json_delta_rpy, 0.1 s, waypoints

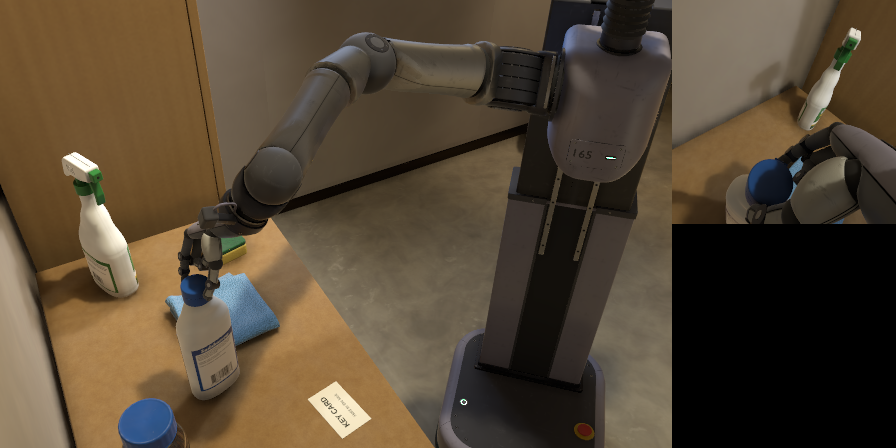R 585 -507 210, 49 -8 -87, -46 -87 -17, 28, tips 13 12 105, 13 68 106, 5 36 63, -9 34 56. Camera 1136 -120 839, -73 -25 -63, -30 95 -2

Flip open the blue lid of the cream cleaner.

{"arm": {"position": {"x": 0.7, "y": 0.7, "z": 0.0}, "rotation": {"roll": -0.3, "pitch": -0.2, "yaw": -0.8}, "grip": 0.12, "thumb": {"thumb_x": 0.0, "thumb_y": 5.3, "thumb_z": -1.5}, "index": {"index_x": 0.5, "index_y": -6.6, "index_z": -1.5}, "middle": {"middle_x": 0.0, "middle_y": 0.0, "middle_z": -1.5}, "ring": {"ring_x": 0.0, "ring_y": 0.0, "ring_z": -1.5}}}
